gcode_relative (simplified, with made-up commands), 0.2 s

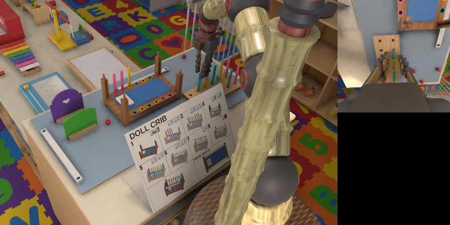R 685 -335 145, 1 0 -100, 100 10 1, 30. Base. Camera -199 460 1037, 58 -42 -70, -54 -84 5

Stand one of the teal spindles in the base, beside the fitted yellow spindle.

G91 G1 X0.1 Y0.2 Z-24.3
